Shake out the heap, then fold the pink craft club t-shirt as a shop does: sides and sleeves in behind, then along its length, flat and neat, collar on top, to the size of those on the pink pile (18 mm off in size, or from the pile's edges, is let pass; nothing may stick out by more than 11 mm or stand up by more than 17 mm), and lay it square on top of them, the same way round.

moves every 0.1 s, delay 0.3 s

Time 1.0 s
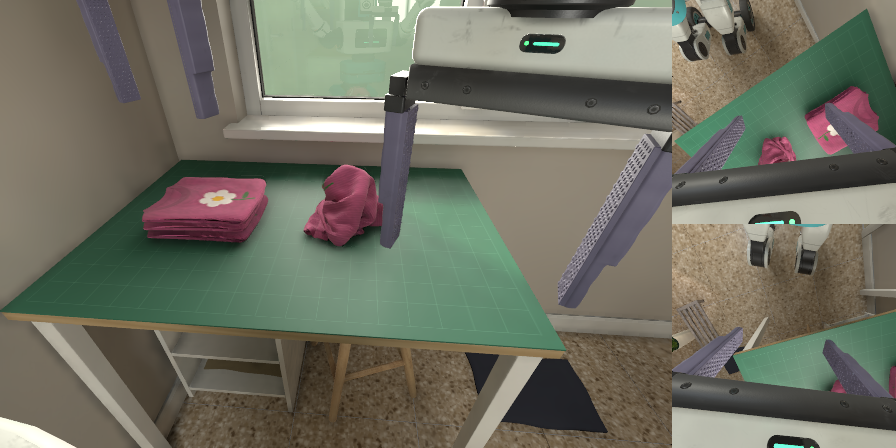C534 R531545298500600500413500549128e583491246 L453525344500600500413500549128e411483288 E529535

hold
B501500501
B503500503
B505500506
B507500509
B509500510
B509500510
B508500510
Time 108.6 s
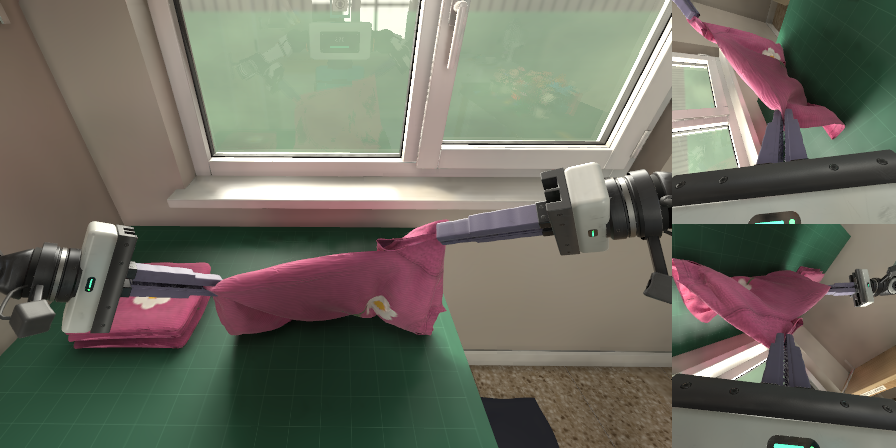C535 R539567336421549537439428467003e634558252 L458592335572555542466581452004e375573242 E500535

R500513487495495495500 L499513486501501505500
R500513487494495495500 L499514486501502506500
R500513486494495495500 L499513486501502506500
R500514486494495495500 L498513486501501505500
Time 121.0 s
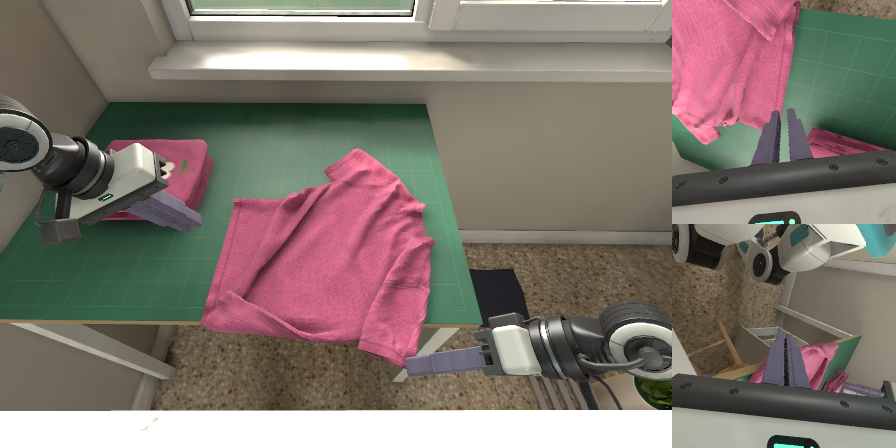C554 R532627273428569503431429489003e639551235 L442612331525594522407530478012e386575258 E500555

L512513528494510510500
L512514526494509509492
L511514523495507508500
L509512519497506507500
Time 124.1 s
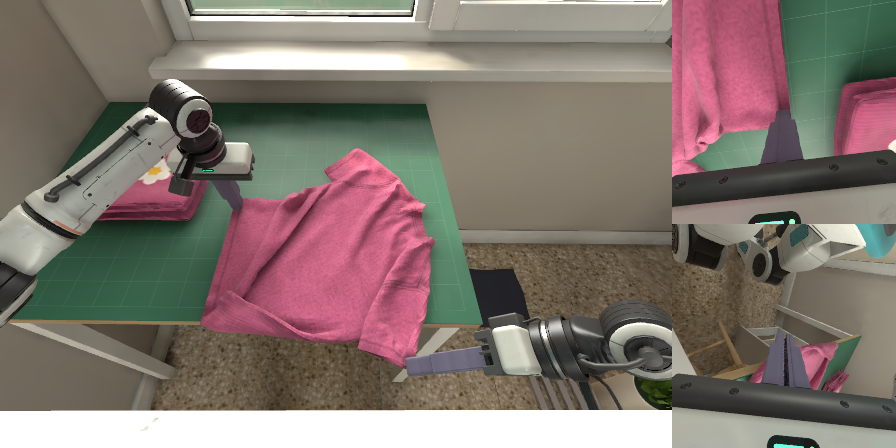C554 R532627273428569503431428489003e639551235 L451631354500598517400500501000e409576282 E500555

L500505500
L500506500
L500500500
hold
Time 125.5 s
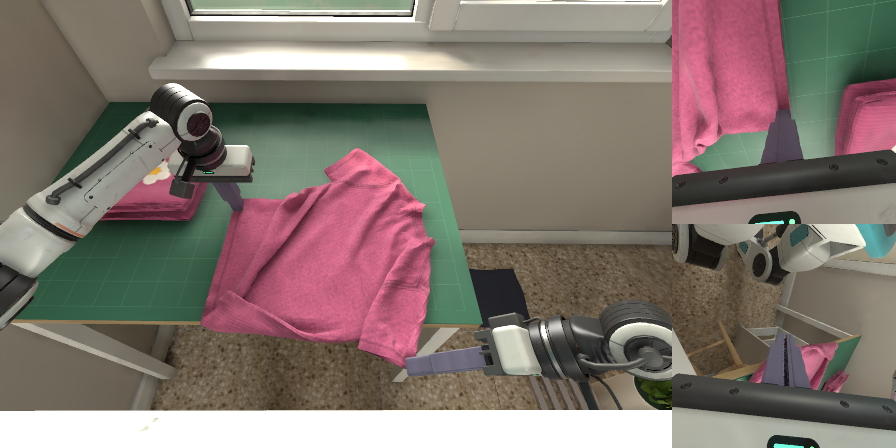C554 R532627273428569503431428489003e639551235 L451633354501598517400501501000e409577281 E500555

L500502501
L499502503
L498502507
L496502509
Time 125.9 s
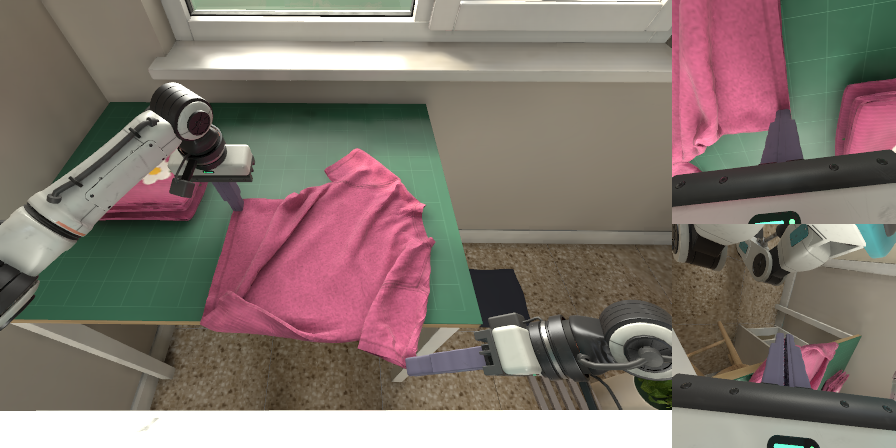C554 R532627273428569503431428489003e639551235 L451633354501599517400500501000e409576282 E500555

L495502511
L495502511
L495502512
L495502512
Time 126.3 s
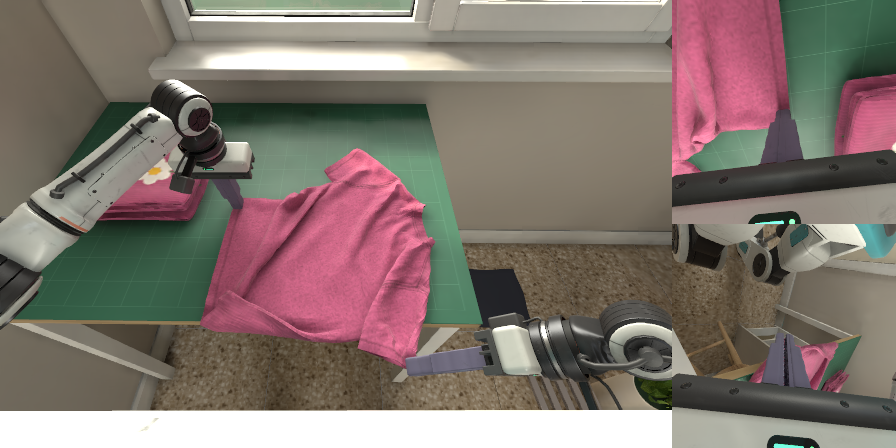C554 R532627273428569503431428489003e639551235 L450633357501599516400501501000e410575283 E500555

L495502512
L495502511
L495502511
L496501511
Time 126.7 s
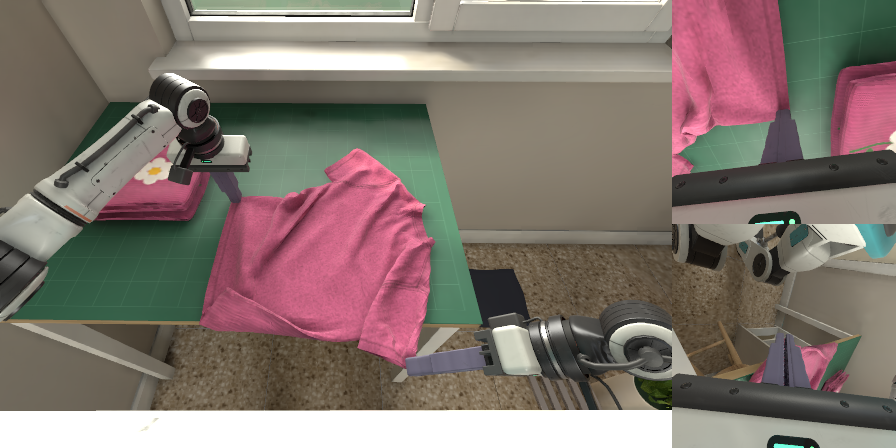C554 R532627273428569503431428489003e639551235 L449633361501599516400501501000e412574286 E500555

L496501509
L497501506
hold
hold
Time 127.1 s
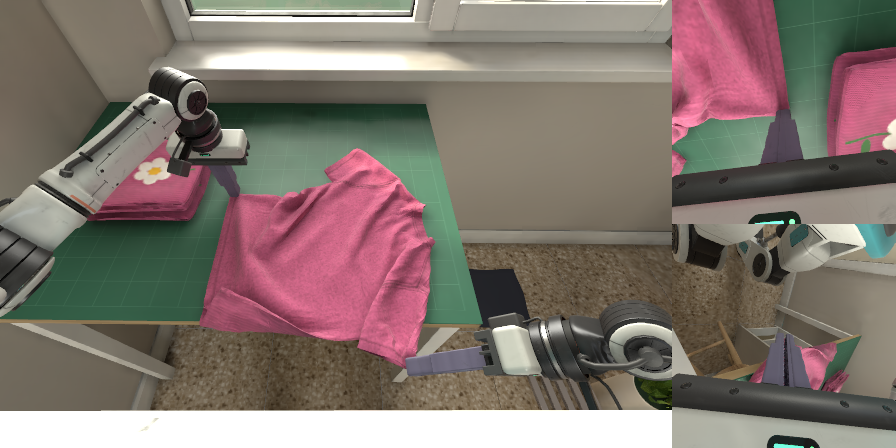C554 R532627273428569503431428489003e639551235 L447633365501599516400501501000e414572287 E500555

hold
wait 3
L499497500
L500492499
L500487498501501500500
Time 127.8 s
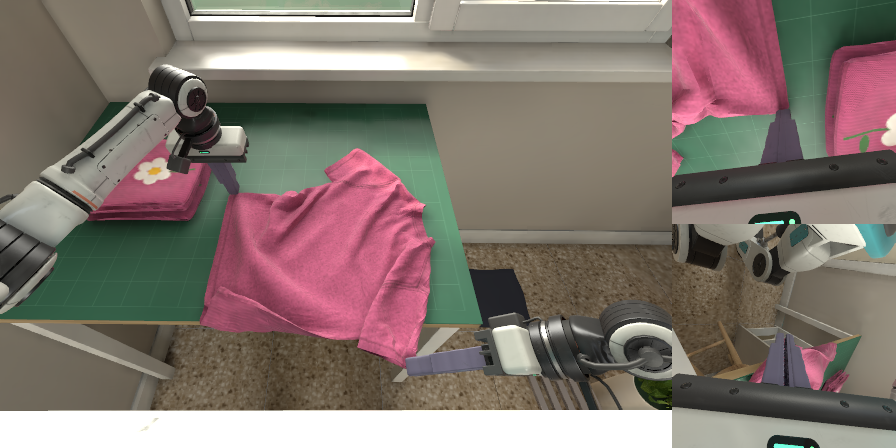C554 R532627273428569503431428489003e639551235 L447633366501599516400501501000e414572288 E500555

L501486497500503500510
L501491496499507501507
L501496496499512501508
L502498496499515501500
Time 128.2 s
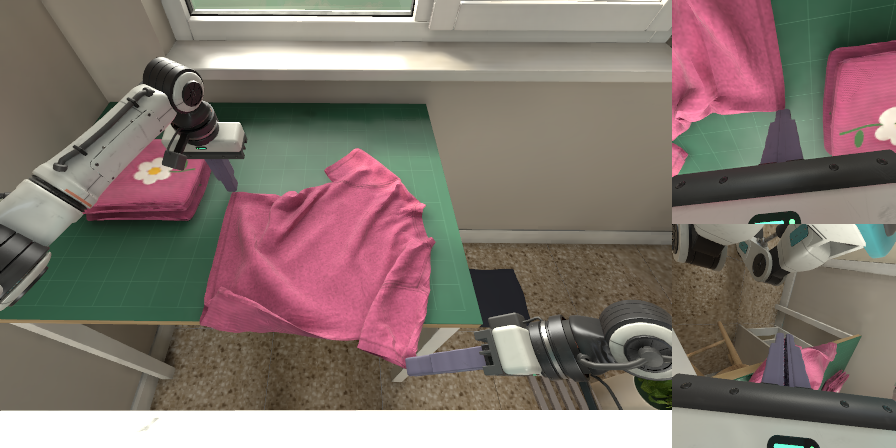C554 R532627273428569503431428489003e639551235 L447628365501599517400501503000e413571287 E500555

L502498497499517502506
L502498497498518502500
L501498496498518501504
L501499496499518501500
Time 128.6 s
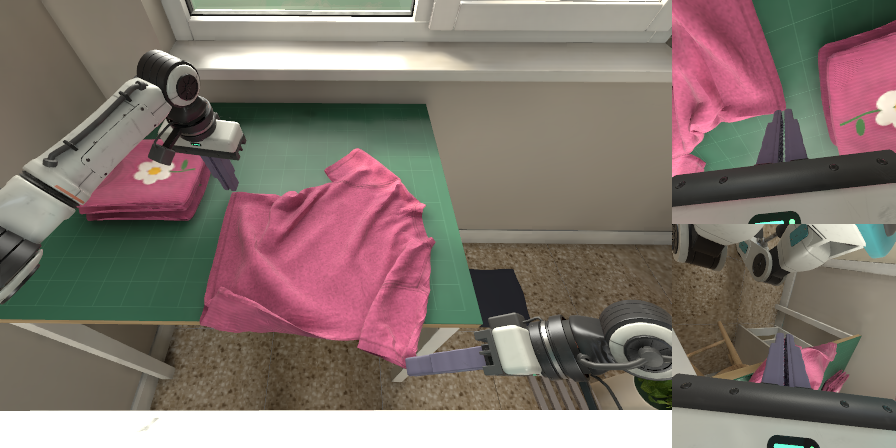C554 R532627273428569503431429489003e639551235 L448627363502599515403498524011e411570288 E500555

L502499496499518502503
L502498497498518502500
L501498497498518501504
L501500497498518501500
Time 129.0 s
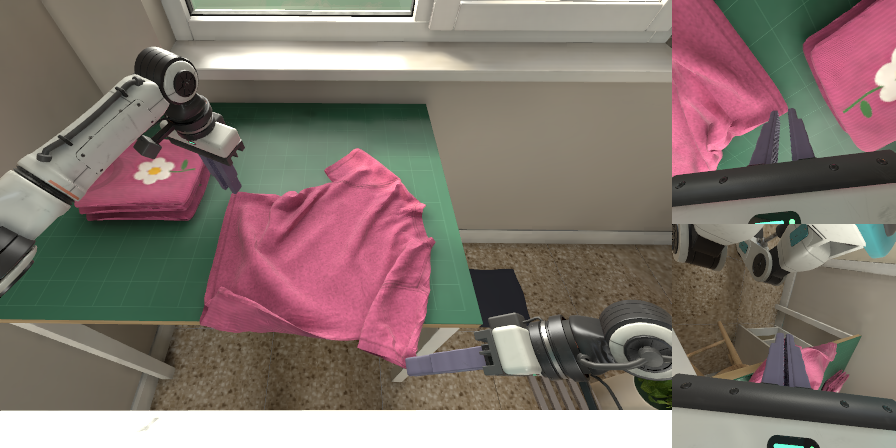C554 R532627273428569503431429489003e639551235 L448626362503599512413497550018e411569288 E500555

L501500497499518502504
L502499498499519502500
L501499498499518502504
L501499498498518501500
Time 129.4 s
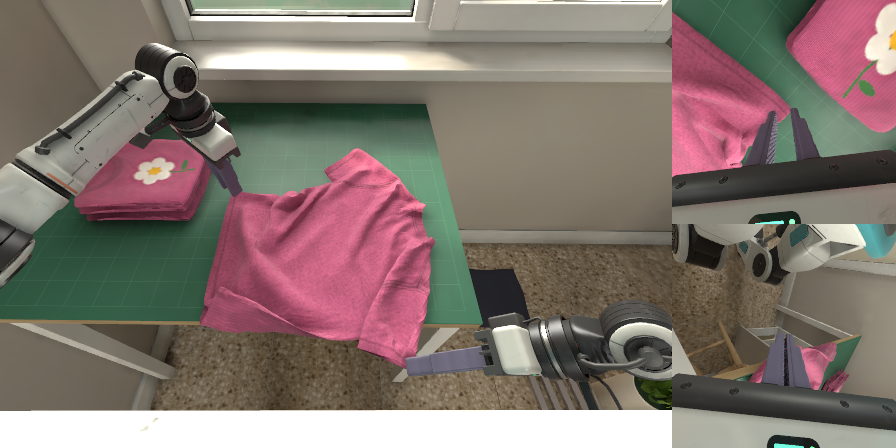C554 R532627273428569503431429489003e639551235 L449626360504600508430497572026e411567289 E500555

L501499498498518501503
L500499499499518501500
L500500498499518502504
L500500498498518502500
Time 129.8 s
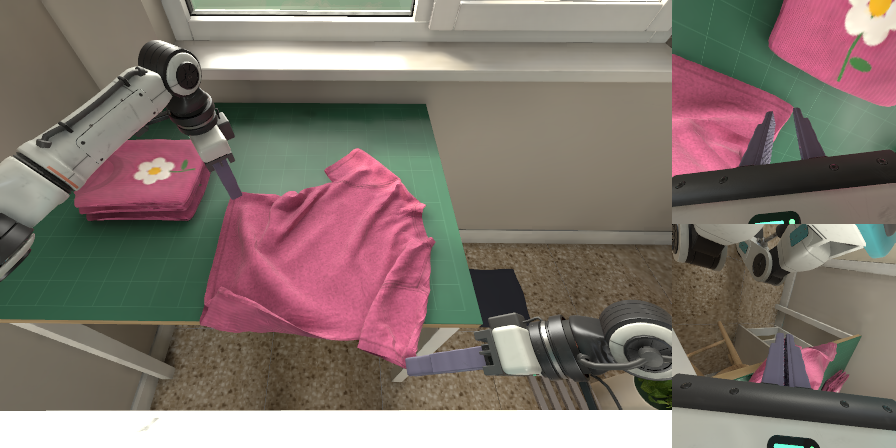C554 R532627273428569503431428489003e639551235 L449625360504600505453498588033e412565290 E500555

L501500499498518502503
L500500500499516501500
L499500499499514501500
L499500499499511501500e499495501
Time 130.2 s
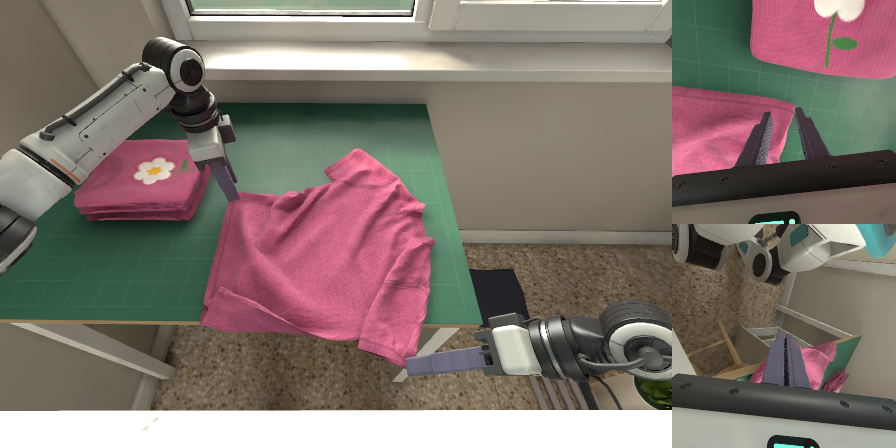C554 R532627273428569503431428489003e639551235 L449625359502600502479499598040e413564292 E500555

L500500500500509501500
L500500500500507501500
L500500500499504500503
L500500500499502500500
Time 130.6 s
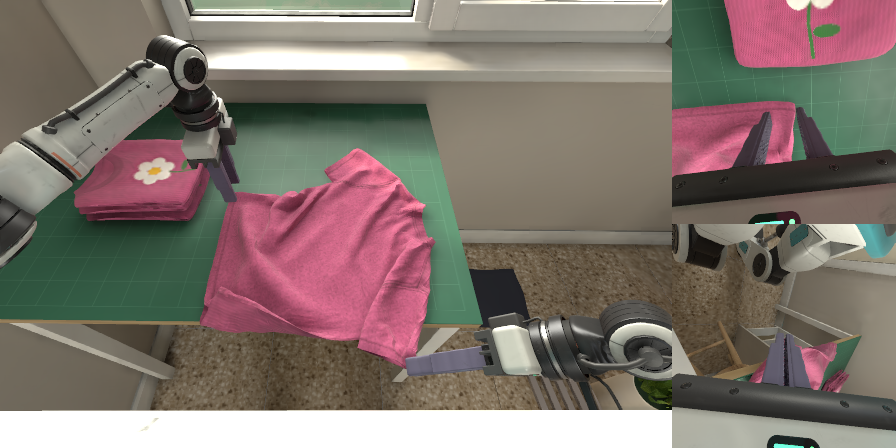C554 R532627273428569503431428489003e639551235 L449625359501600500497500600040e413562292 E500555

hold
hold
hold
hold
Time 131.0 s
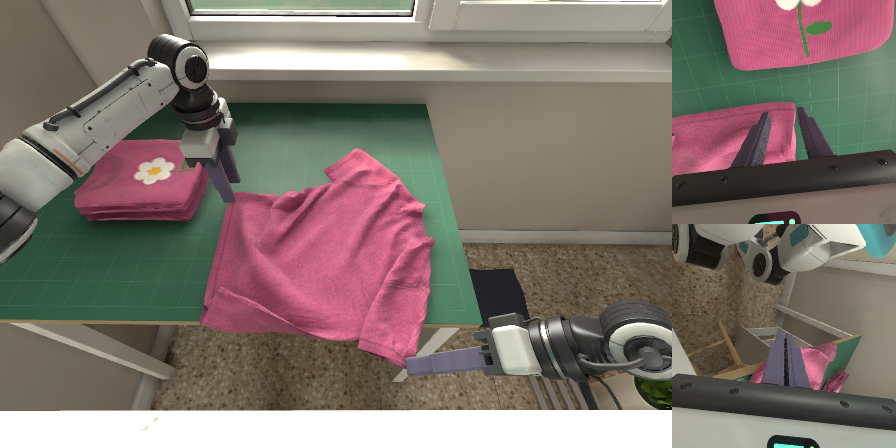C554 R532627273428569503431428489003e639551235 L449625359500600499501501600043e414562293 E500555

L501511502
L502520504
L502516503
hold
L500500500501500500500
hold
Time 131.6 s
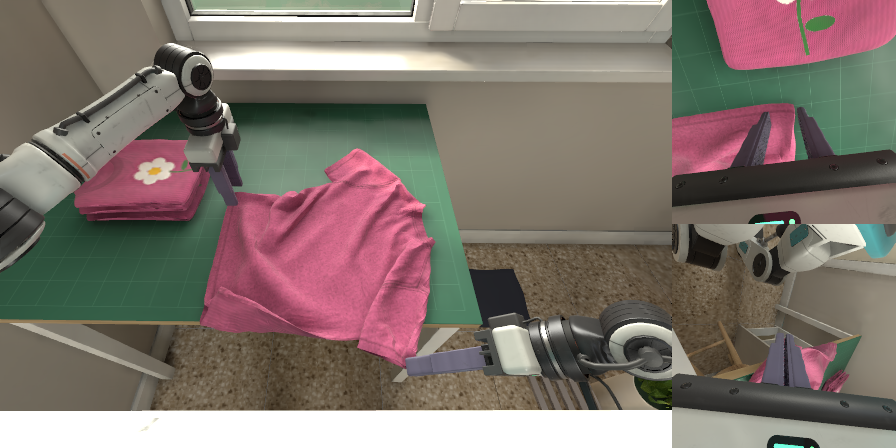C554 R532627273428569503431428489003e639551235 L450630360500600499501501600043e416563293 E500555

hold
L500501500
L500503500
L500505500
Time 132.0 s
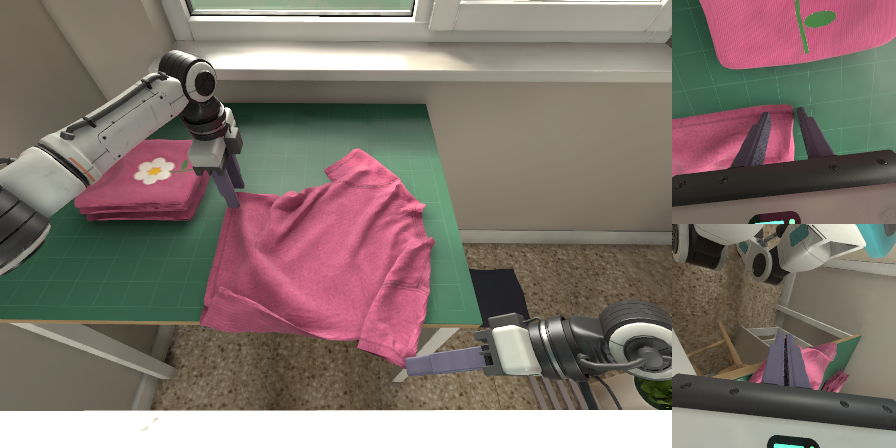C554 R532627273428569503431428489003e639551235 L450631360500600500501500600043e416564293 E500555

L500506500
L500505500
L500504500
hold
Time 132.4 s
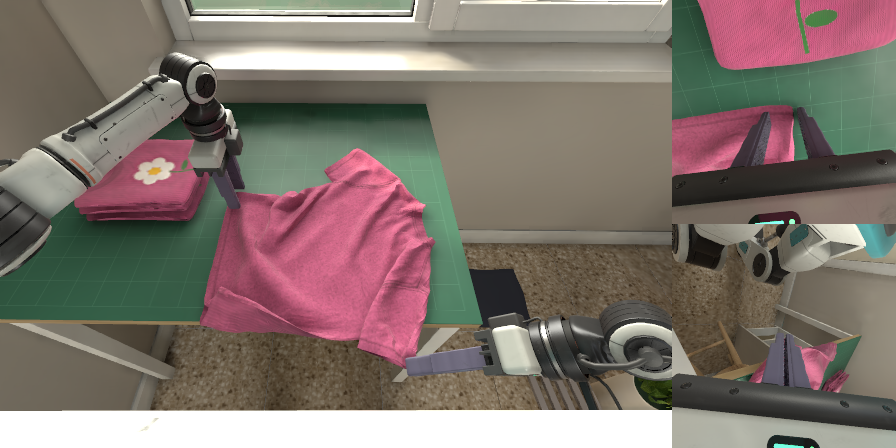C554 R532627273428569503431428489003e639551235 L450632360500600500501500600043e416564293 E500555

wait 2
L500502499500500500493
L500502498500500500487
L500502497
L500502496500500500482
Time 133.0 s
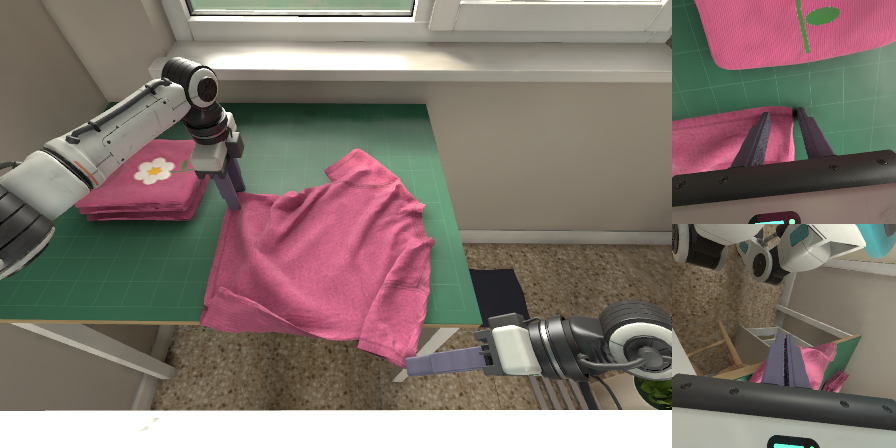C554 R532627273428569503431428489003e639551235 L450633360500600500501500600043e416564293 E500555

L500502497
L499502498500500500490
L499502497
L499502498500500500497
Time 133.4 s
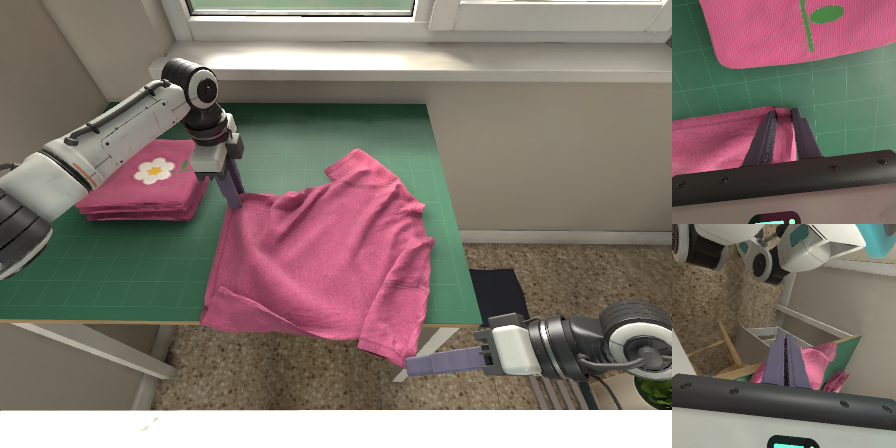C554 R532627273428569503431428489003e639551235 L450633359500600500501500600024e415565292 E500555

L499502498
L499502498500499500495
L499502497
L499502497500500500495
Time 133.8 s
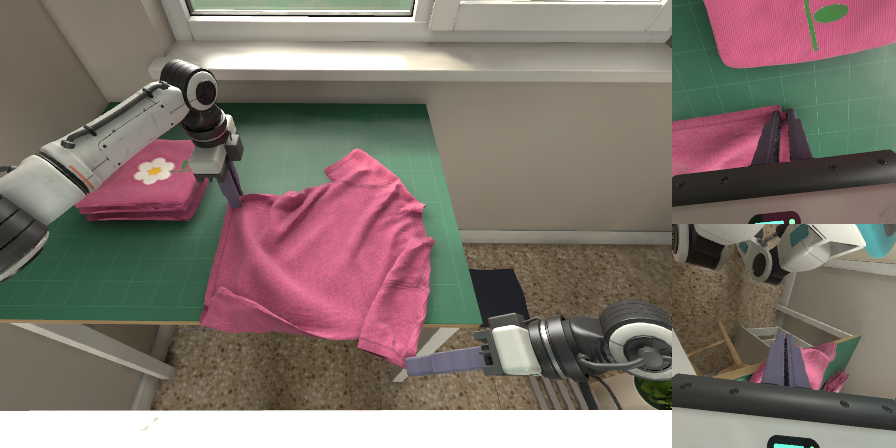C554 R532627273428569503431428489003e639551235 L450633358501600500501500600012e414565292 E500555

L500502496
hold
hold
L499502498
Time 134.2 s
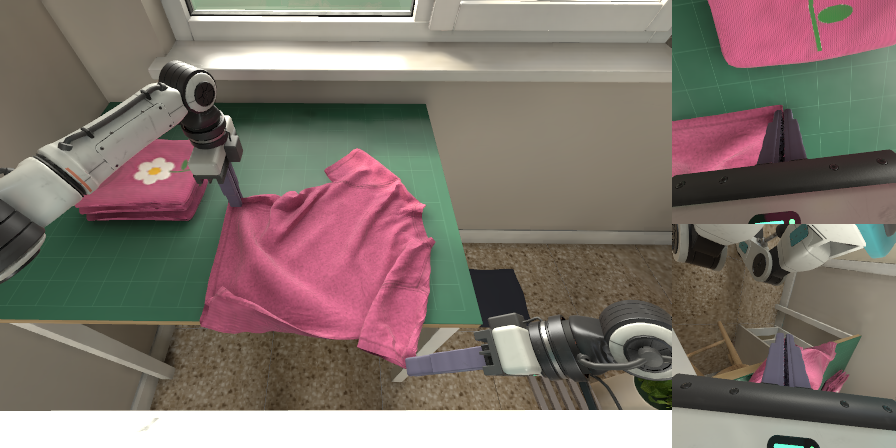C554 R532627273428569503431428489003e639551235 L450633357501600500501500600003e413566291 E500555

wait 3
L499501499
R499500501 L499498500
R498500501 L498494501
R498500502 L497491503
R497500502 L497490505
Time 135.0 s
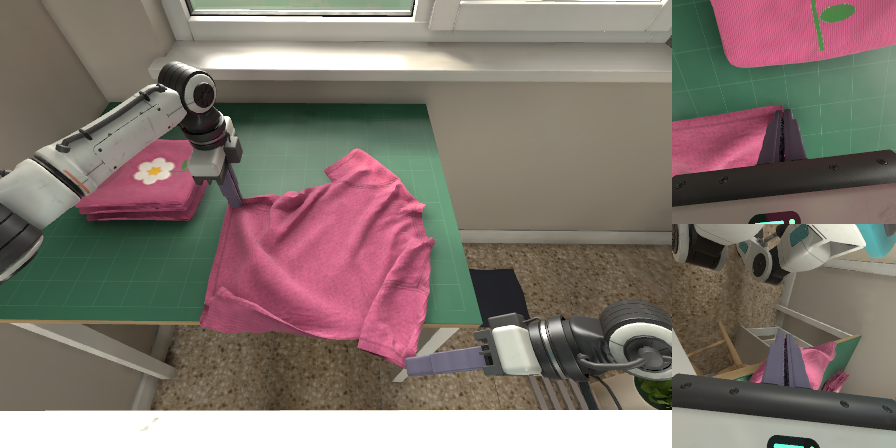C554 R532627273428569503431428489003e639551235 L450633357501600500501500600003e413566291 E500555

R497500502 L497491506
R496500502 L496494508503500500500
R496500502 L496498509505500500500
R496500503 L495500510506500500500
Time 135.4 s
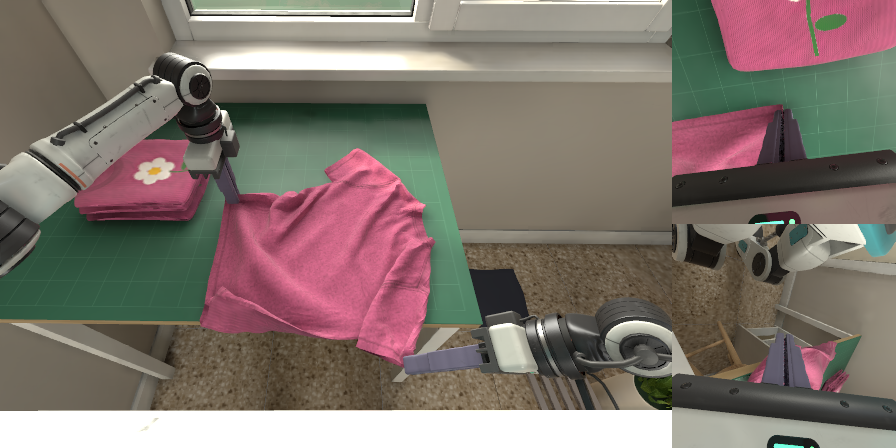C554 R530627274428569503431429489003e638553236 L449629358501600499501501600003e413563292 E500555

R497500503 L495500511506500500500
R497500502 L496500511506500500500
R496500502 L496500511506500500500
R496500502 L495500511506500500500
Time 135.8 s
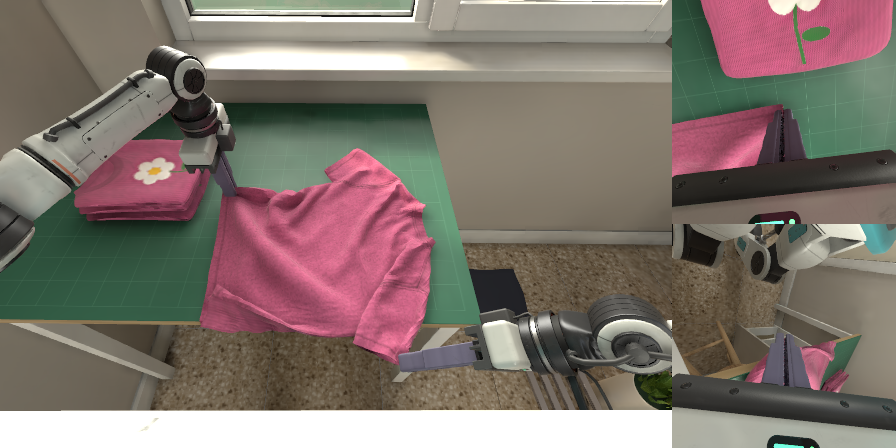C554 R529627275428569503431428489003e638555237 L447628362501600506501494600003e411564291 E500555

R497500502 L494500512506500500500
R497500502 L494501513506500500500
R497500502 L495501513506500500500
R497500502 L495501512505500500500
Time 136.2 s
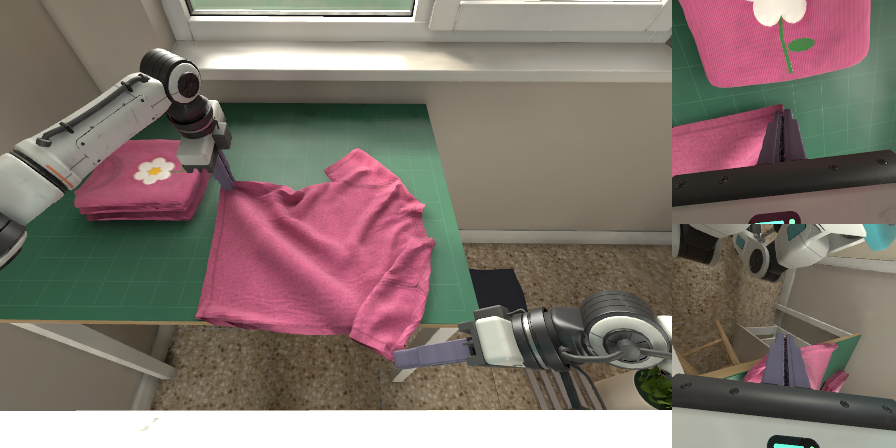C554 R527627276428569503431428489003e637557238 L445628367501599515501485599003e410564290 E500555

R497500502 L496501510504500500500
L497501507504500500500
R499500501 L498501505
hold
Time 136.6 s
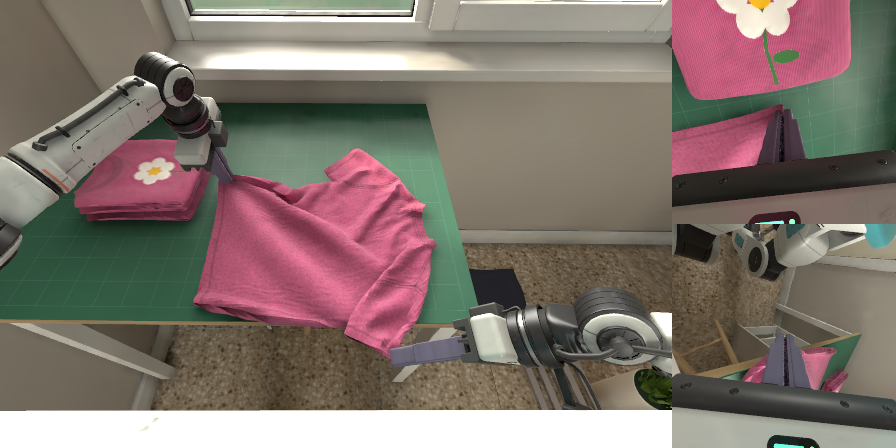C554 R526627277428569503431428489003e636559238 L442629372501598522501478598003e409564289 E500555

hold
hold
hold
L500500501
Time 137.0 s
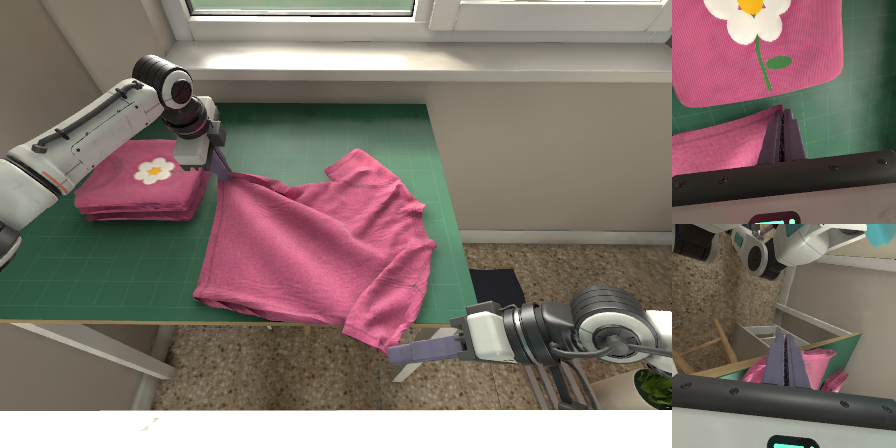C554 R525627277428569503431428489003e636559239 L442629374501597525501475597003e409565289 E500555

hold
R499500499
hold
hold
hold
